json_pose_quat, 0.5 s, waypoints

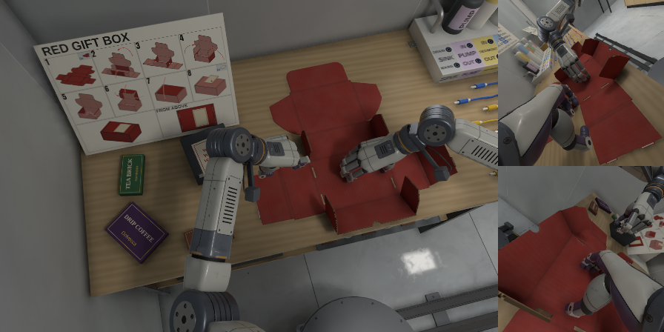R 511 -36 16, 1 1 -100, -2 100 1, 81, tips 16 -2 124, 20 92 125, 4 95 125, -13 95 121, -28 95 107. L 547 181 74, 1 -9 -100, -1 100 -9, 29, tips 16 -17 107, 16 -77 107, 6 -44 74, -10 -40 66, -21 -39 59. Base. Camera 251 338 921, 36 -9 -93, -23 -97 0
{"right": {"position": [0.511, -0.036, 0.016], "rotation": [0.005, -0.008, 1.000, 0.006], "gripper": 0.081, "thumb": [0.016, -0.002, 0.124], "index": [0.020, 0.092, 0.125], "middle": [0.004, 0.095, 0.125], "ring": [-0.013, 0.095, 0.121], "little": [-0.028, 0.095, 0.107]}, "left": {"position": [0.547, 0.181, 0.074], "rotation": [0.006, -0.005, 0.999, -0.044], "gripper": 0.029, "thumb": [0.016, -0.017, 0.107], "index": [0.016, -0.077, 0.107], "middle": [0.006, -0.044, 0.074], "ring": [-0.010, -0.040, 0.066], "little": [-0.021, -0.039, 0.059]}, "base": [0.000, 0.000, 0.000]}

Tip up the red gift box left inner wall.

{"right": {"position": [0.509, -0.039, -0.001], "rotation": [-0.002, -0.011, 1.000, -0.002], "gripper": 0.079, "thumb": [0.015, 0.000, 0.124], "index": [0.021, 0.093, 0.125], "middle": [0.004, 0.094, 0.125], "little": [-0.028, 0.096, 0.106]}, "left": {"position": [0.509, 0.235, 0.018], "rotation": [-0.001, -0.007, 0.999, -0.036], "middle": [0.006, -0.044, 0.073], "ring": [-0.010, -0.041, 0.066]}, "base": [0.000, 0.000, -0.001]}
